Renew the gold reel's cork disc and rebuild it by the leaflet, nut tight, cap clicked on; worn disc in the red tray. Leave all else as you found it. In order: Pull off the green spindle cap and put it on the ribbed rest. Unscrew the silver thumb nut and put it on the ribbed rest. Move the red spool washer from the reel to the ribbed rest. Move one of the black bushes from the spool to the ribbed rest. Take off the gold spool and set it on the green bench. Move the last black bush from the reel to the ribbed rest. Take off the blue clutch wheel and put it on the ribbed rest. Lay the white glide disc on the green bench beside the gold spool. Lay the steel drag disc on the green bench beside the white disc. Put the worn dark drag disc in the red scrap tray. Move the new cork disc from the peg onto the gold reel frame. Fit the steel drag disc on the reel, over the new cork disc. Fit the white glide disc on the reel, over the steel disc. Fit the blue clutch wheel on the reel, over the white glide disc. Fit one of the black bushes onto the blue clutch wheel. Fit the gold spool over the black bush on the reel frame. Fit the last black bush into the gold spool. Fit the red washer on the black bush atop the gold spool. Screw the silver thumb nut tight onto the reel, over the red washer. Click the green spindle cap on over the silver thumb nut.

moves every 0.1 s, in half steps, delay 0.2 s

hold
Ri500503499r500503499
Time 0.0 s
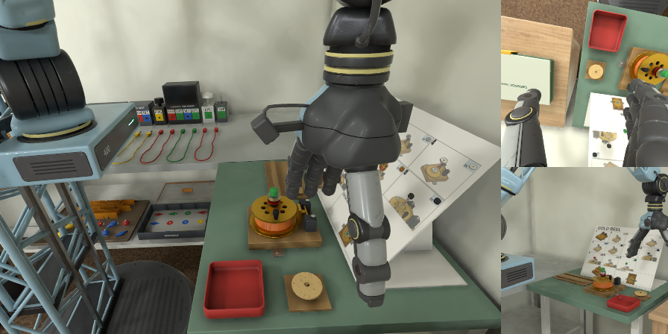C528 R524558318499600500488499599152t500408676i530590678m500590678r470590678e435421349

Ri500513494r500513494
Ri500521490r500521490
Ri500528482r500528482
Ri500521485r500521485
Ri500512490r500512490
hold
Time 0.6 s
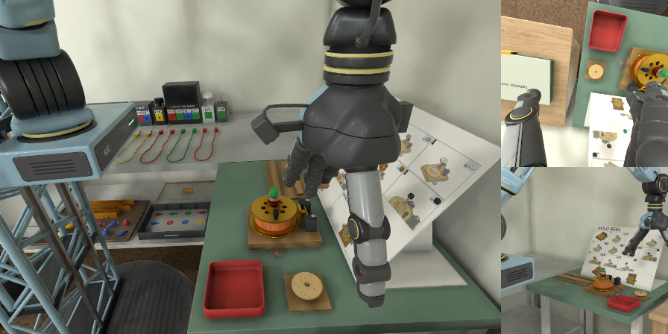C528 R524558318499600500488500599152t500407676i530614666m500590678r470614666e435421349

Ri500508494r500508494
Ri500507494r500507494
R499500503500504500500t500504500m500497500
R498500505500508500500t500507500m500493500
R497500508500518500500t500510500m500490500
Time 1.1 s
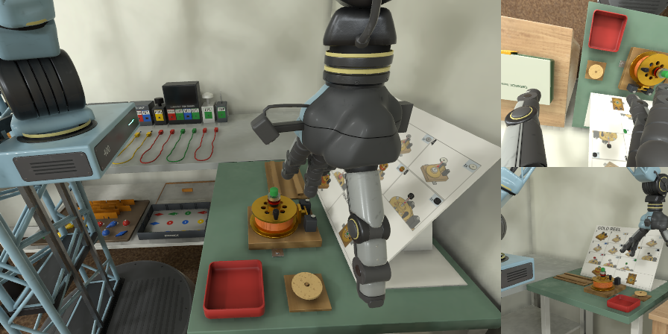C528 R523558319499600500488500599152t500408676i530624658m500590678r470624658e435421349

R495502513499528498500t500511500m500489500
R495502518499534498500t500510499m500489499
R495502522500538500500t500508499m500489499
R494502521500540500500t500507499m500490499
R494502521500540500500t500506500m500490500
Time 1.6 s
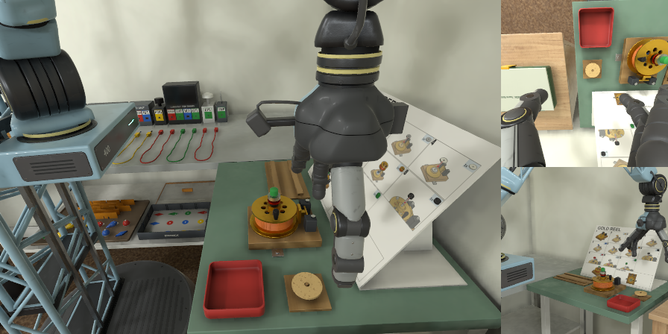C528 R522558321500600500509500600129t500422676i530625657m500574678r470625657e435420352

R494502519500540500500t500507500m500489500
R494502521500540500500t500507500m500488500
R494504521500540500500t500508500m500488500
R494502521500538500500t500509500m500488500
R494502521500538500500t500509500m500488500
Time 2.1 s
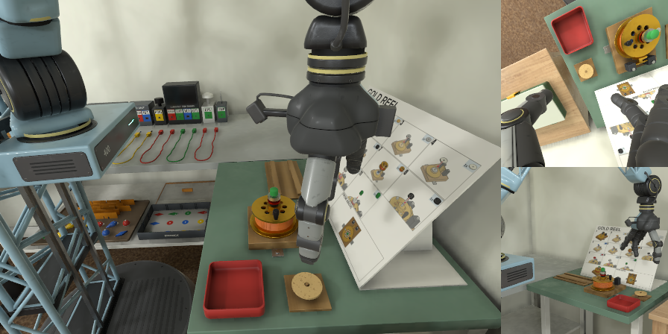C528 R521559327500600500547500588101t500432676i530625657m500556678r470625657e437417359

R494502519500540500500t500509500m500488500
R494502521502540499500t500509500m500488500
R494502519502540499500t500509500m500488500
R494502521500538500500t500510500m500488500
R493502521500538500500t500509500m500488500
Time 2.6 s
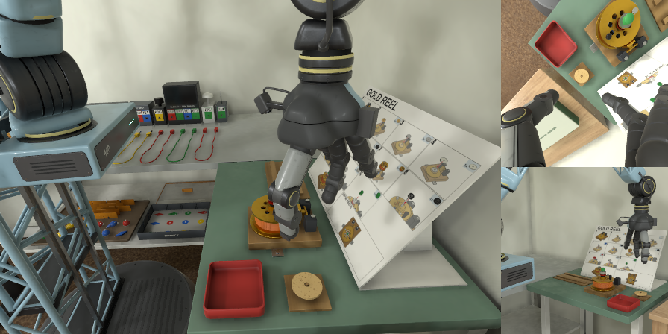C528 R520560332500600500575500566072t500443676i530625657m500539678r470625657e437416365

R495502522500540500500t500510500m500490500
R494502519500540500500t500511500m500496500
R494504521500540500500t500512500m500497500
R494504521500540500500t500512500m500498500
R494502521500540500500t500512500
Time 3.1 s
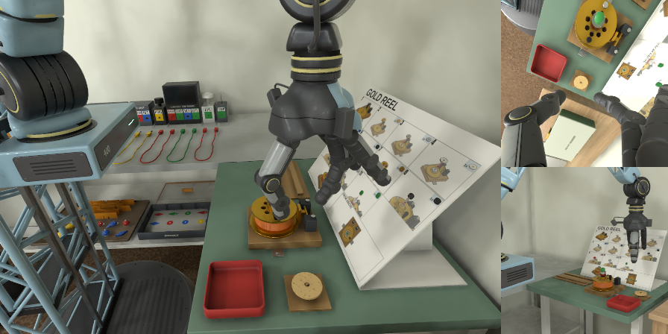C528 R518561337500600500593500536047t500457676i530625657m500527678r470625657e438414370

R494502519502538499500t500508500m500500501
R494502519502538499500t500509497i500498501m500485495r500498501
R494502519500540500500t500502500i500500499m500499500r500500499
R494502521500540500500t500503500i500501499m500501500r500501499
R495502522500540500500t500507499i500500501m500495499r500500501
